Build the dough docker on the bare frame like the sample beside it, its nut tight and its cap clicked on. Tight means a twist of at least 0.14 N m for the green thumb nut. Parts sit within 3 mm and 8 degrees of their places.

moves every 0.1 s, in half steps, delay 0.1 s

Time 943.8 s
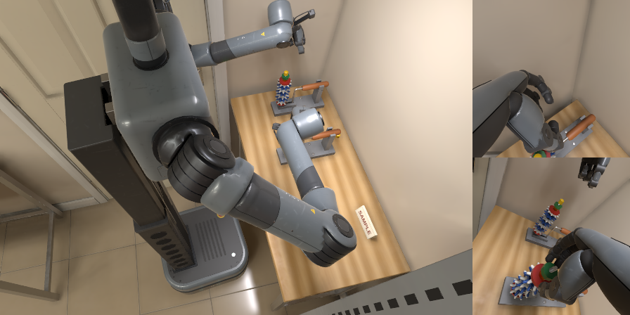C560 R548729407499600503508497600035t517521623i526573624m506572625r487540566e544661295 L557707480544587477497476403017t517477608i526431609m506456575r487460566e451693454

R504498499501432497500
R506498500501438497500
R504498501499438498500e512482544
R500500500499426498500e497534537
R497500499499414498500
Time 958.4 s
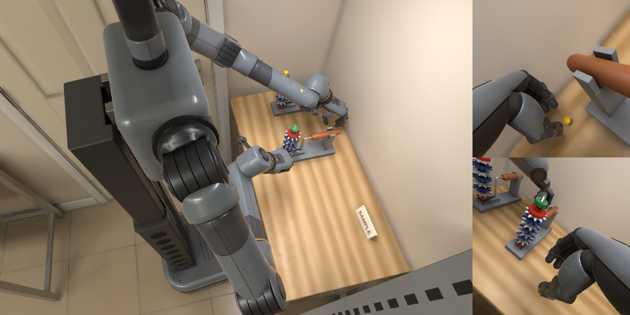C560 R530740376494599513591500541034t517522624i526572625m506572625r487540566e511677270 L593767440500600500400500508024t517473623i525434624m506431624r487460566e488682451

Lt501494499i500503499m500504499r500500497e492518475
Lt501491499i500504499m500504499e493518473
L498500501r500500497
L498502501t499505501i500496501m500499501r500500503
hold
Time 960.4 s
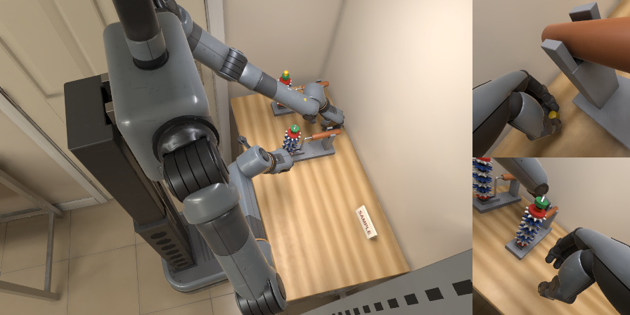C560 R530740376494599513591500541034t517522624i526572625m506572625r487540566e511677270 L593778438500600500400500508010t516468623i525441625m506441624r487460567e492684437

L498488501t501497499i500502499m500501499
L498472501t501491497i500504498m500502498r500500498
L491450499t501489497r500500497
L479434492t501491498
L467420483i500505499m500503499r500500497
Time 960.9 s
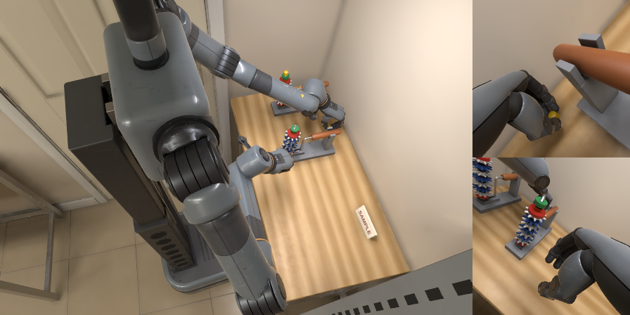C560 R530740376494599513591501541034t517522624i526572625m506572625r487540566e511677270 L591770438500600500400500508008t516466623i525442624m506442624r487460565e487686443

L461412475t501491497i500506498m500505498r500500497
L454410468t501490497i499507498r500500497
L451414463t501489497r500500497
L447418464r500500497
L440420471m500505498
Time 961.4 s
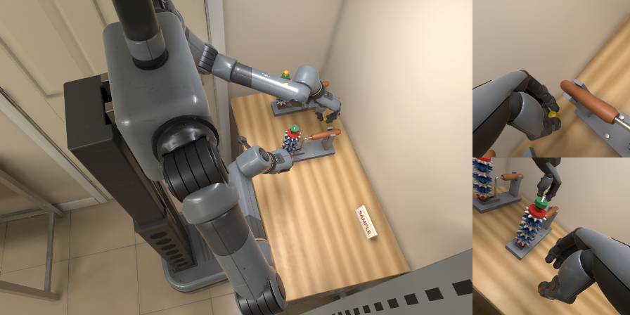C560 R530740376494599513591501541034t517522624i526572625m506572625r487540566e511677270 L579746430501600500400501508008t516466623i524442625m506442624r487460560e469691452

L433424475r500499498
L428428479
L425430482
L422436479r500499499
L422446466
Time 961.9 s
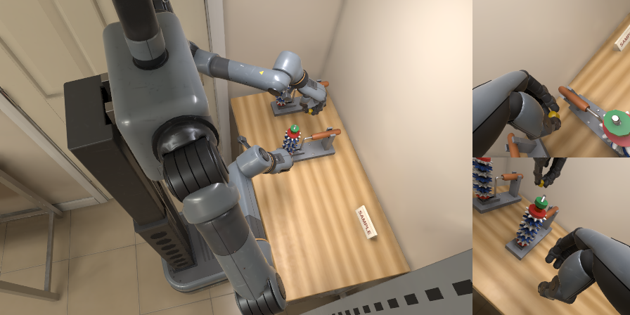C560 R530740376494599513591501541034t517522624i526572625m506572625r487540566e511677270 L560726425501600500400501508008t516466623i524442625m506442624r487459558e454692456

L427458454
L450478447
L476494451
L494502468
L500502487
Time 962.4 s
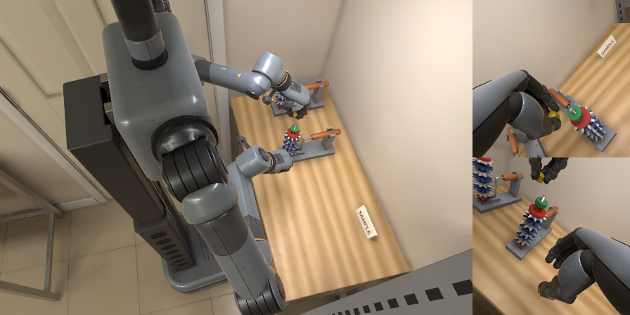C560 R530740376494599513591500541034t517522624i526572625m506572625r487540566e511677270 L546718413501600500400501508008t516466623i524442625m506442624r487458557e444693454

hold
hold
hold
hold
L502508479502500499500
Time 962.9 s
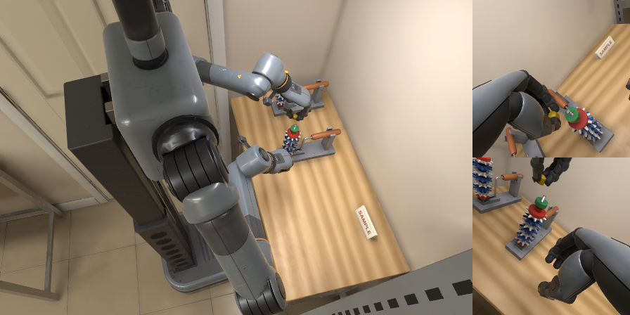C560 R530740376494599513591500541034t517522624i526572625m506572625r487540566e511677270 L546718413500600500400500508008t516466623i524442625m506442624r487458557e444694454

L502514460504500499500
L503514470
L501510489
L499508498
L498508501
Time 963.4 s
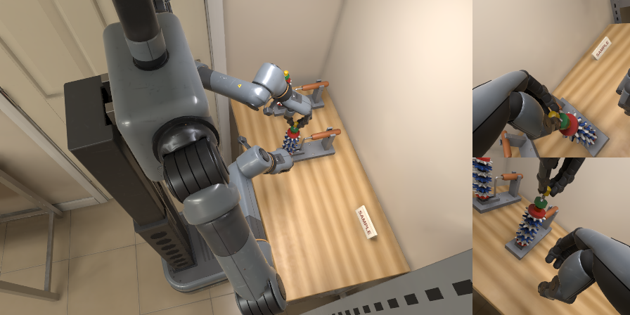C560 R530740376494599513591500541034t517522624i526572625m506572625r487540566e511677270 L547721407501600502400501508008t516466623i524442625m506442624r487458557e446695451

L499508503
L500508500
L500510500
L500508500t501492497i500505498m500504498r500499499
Lt500497499i500502499m500501499r500499500
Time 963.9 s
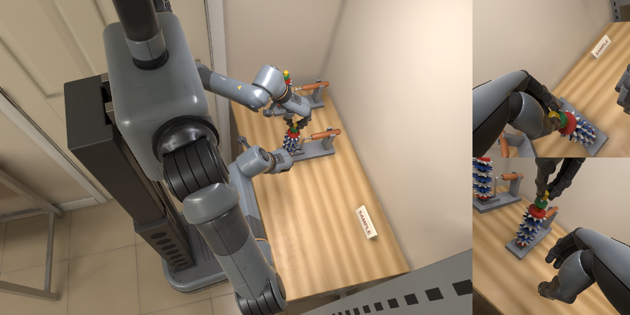C560 R530740376494599513591500541034t517522624i526572625m506572625r487540566e511677270 L547724407501600501400501508008t516466623i524442625m506442624r487458557e445695450

Lt500501500i500499500m500499500r500501500
Lt500501500i500499500m500499500r500501501
Lt500502500i500498500m500498500
Lt500502500i500498500m500498500
Lt500503500i500497500m500496500
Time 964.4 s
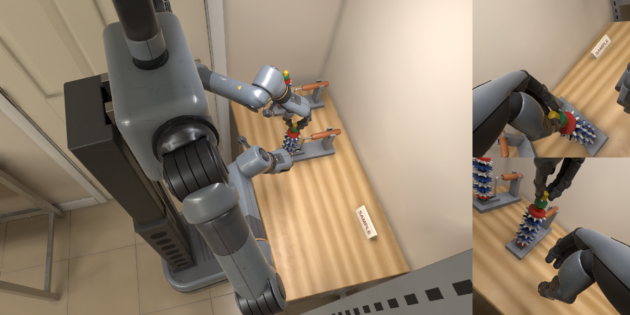C560 R530740376494599513591500541034t517522624i526572625m506572625r487540566e511677270 L547724407501600501400501508011t516468623i525440625m506440624r487458557e445695450

Lt500502500m500497500
Li500497500r500501504
Lt501500500r500501505
Lm500499500r500501506
L499490498r500501505
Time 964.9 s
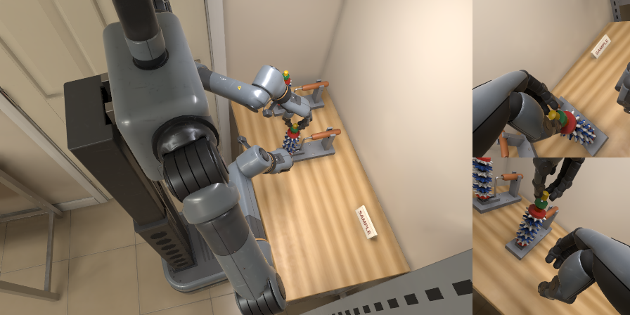C560 R530740376494599513591500541034t517522624i526572625m506572625r487540566e511677270 L547724407501600501400501508018t516470623i525436625m506436624r487459561e445695450

L499482498t500501500r500500504
L500486500
hold
Lr500500501
L500500500
hold
L501496502498500501500
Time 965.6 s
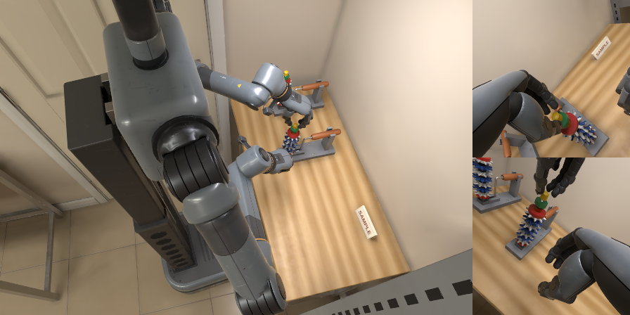C560 R530740376494599513591500541034t517522624i526572625m506572625r487540566e511677270 L546721407501600501400501508019t517471623i525436625m506436624r487460567e446695451

L501494502496500501500t500498500i500503500m500502500
L501496502t500496500i500505500m500504500
hold
Lt500497500i500504500m500504500
Lt500497500i500502500
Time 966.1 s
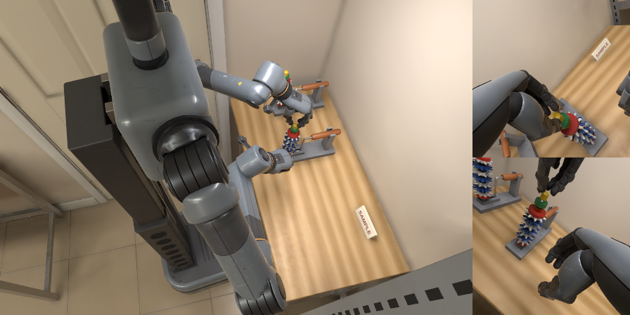C560 R530740376494599513591500541034t517522624i526572625m506572625r487540566e511677270 L547721407500600500400500508012t517468623i525440625m506439624r487460567e446695451

Li500502499
Lt502486496i499508497m500506497r500500498
Lt500500501i500501500m500499500r500501500
Lt501493498i500503499m500503499r500500499
L500504500t499505502i500496502m500498502r500500501
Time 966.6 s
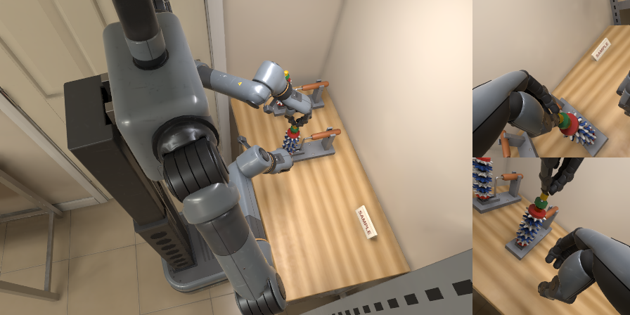C560 R530740376494599513591500541034t517522624i526572625m506572625r487540566e511677270 L547721407500600500400500508001t517461622i524445624m506443623r487460566e446695451

L500508500i500497501
L500510500
L500510500t500501500i500503500m500502500
L500510500i500502500m500505500
Li500499500
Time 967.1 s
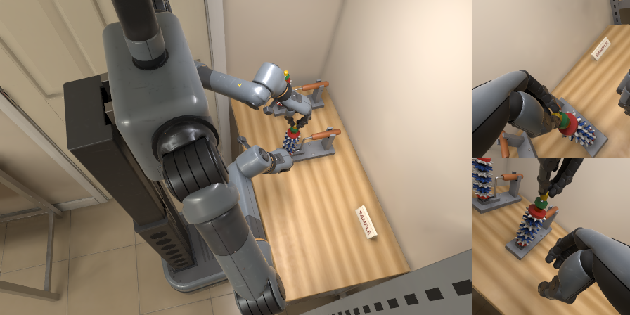C560 R530740376494599513591500541034t517522624i526572625m506572625r487540566e511677270 L547722407501600500400501508004t517463623i524443625m506443625r487460567e445695451

L498510501t500501500i500501500m500503500
L498512501t501494498i500504499m500502498r500500499
L498516501r500500498
L498520501
L499524503r500500498
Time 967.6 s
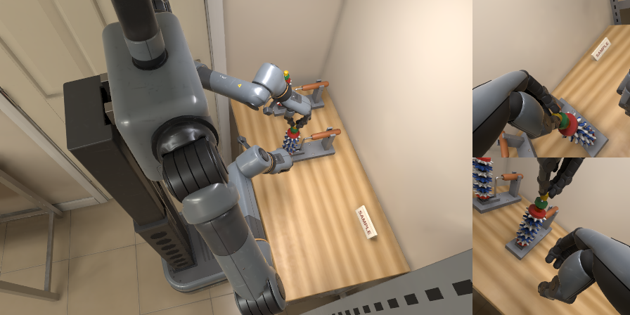C560 R530740376494599513591500541034t517522624i526572625m506572625r487540566e511677270 L547722407501600500400501508003t517463623i524444625m506445624r487460565e445695451

L499528503
L499532503
L499532503
hold
hold
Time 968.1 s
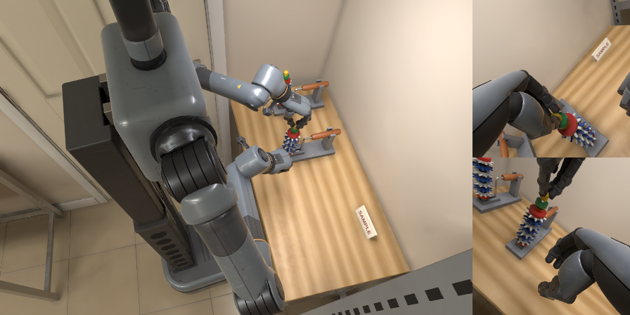C560 R529740376494599513591500541034t517522624i526572625m506572625r487540566e511677270 L547723407502600500400502508003t517464623i524444625m506444624r487460564e445695450

L499522503
L499514503
L499506503
L499502503t501496499i500503499
L499500503t500499500i500501500m500501500
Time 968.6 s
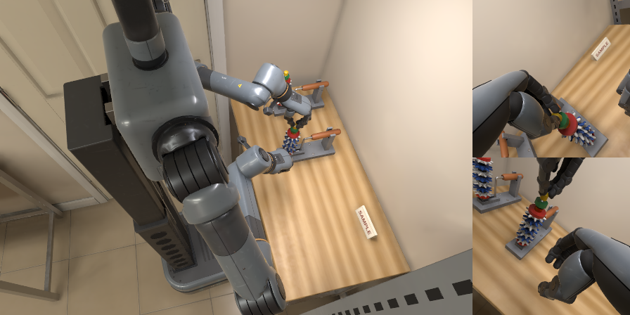C560 R530740376494599513591500541034t517522624i526572625m506572625r487540566e511677270 L547722407501600500400501508003t517463623i524444625m506444624r487460564e445695450

L498502501t500501500i500499500m500499500
Lt500502500i500499500
Lt500502500i500498500m500498500
Lt500503500i500497500m500497500
Lt500506500i501493500m500493500
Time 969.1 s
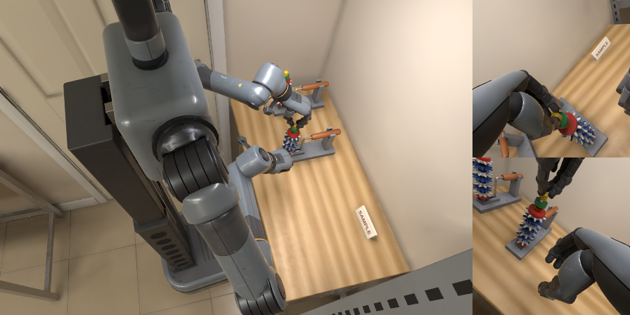C560 R530740376494599513591500541034t517522624i526572625m506572625r487540566e511677270 L547722407500600500400500508006t516465623i524442625m506443624r487460564e445695450

Lt500506501i501492500m500492500r500500502
Lm500495500
Lt500501501i500498500r500500502
L500496500t500502500i500498500m500498500
L500482500t500504500i500497500m500496500r500500501
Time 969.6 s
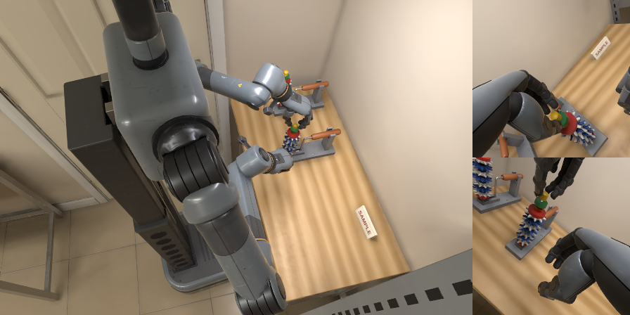C560 R530740376494599513591500541034t517522624i526572625m506572625r487540566e511677270 L547722407500600500400500508020t516471624i525434625m506435624r487460566e445695450

L500470500
L500478500
hold
hold
hold
L500482500
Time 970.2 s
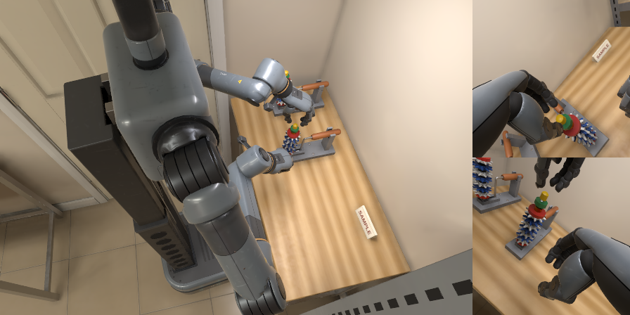C560 R530740376494599513591500541034t517522624i526572625m506572625r487540566e511677270 L547718407500600500400500508027t516475624i525431625m506431624r487460567e446695451

L501458502t501502500i500498500m500498500
L499434509t501508500i501492500m500492500
L495422523t500510500i501491500m500491500
L488430550m500493500
L484450574t500504500
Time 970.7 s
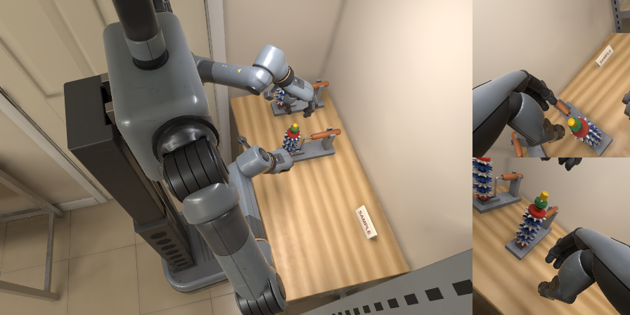C560 R530740376494599513591500541034t517522624i526572625m506572625r487540566e511677270 L546708409500600500400500508036t517479624i526427625m506426624r487460567e450694452

L478486589i500499500
L476516591
L481518579
L486506563
L494500533
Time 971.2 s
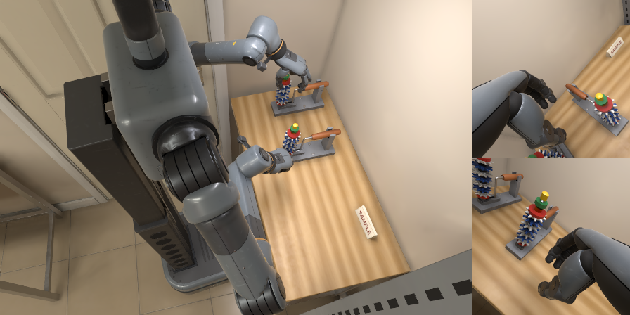C560 R530740376494599513591500541034t517522624i526572625m506572625r487540566e511677270 L542702430500600500400500508047t517485624i526422625m506422624r487460567e439690459

L499502509
hold
L500500500
hold
hold
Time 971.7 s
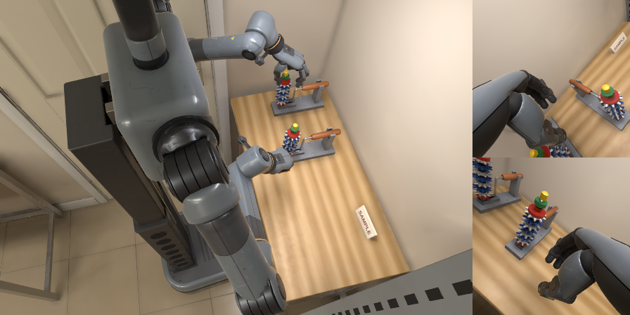C560 R530740376494599513591500541034t517522624i526572625m506572625r487540566e511677270 L541702436500600500400500508047t517485624i526422625m506422624r487460567e437689460

hold
hold
hold
hold
hold
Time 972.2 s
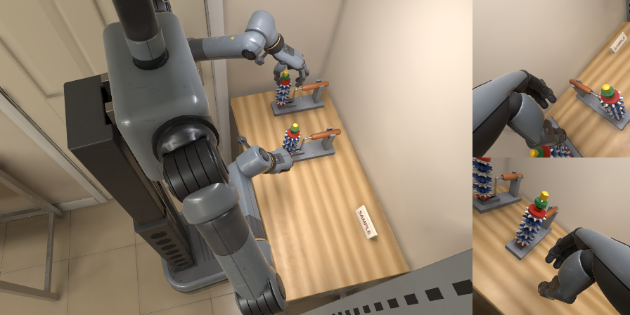C560 R530740376494599513591500541034t517522624i526572625m506572625r487540566e511677270 L540702436500600500400500508047t517485624i526422625m506422624r487460567e437689460

hold
hold
hold
hold
hold
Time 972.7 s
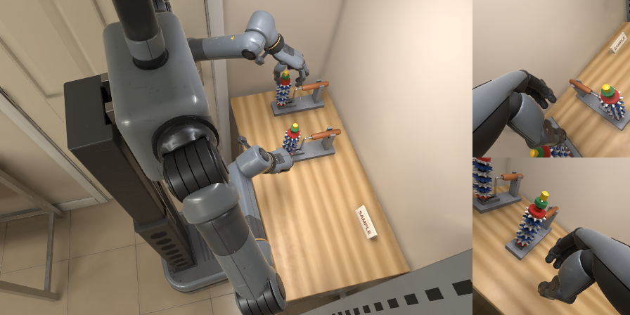C560 R530740376494599513591500541034t517522624i526572625m506572625r487540566e511677270 L540702436500600500400500508047t517485624i526422625m506422624r487460567e437689460

done
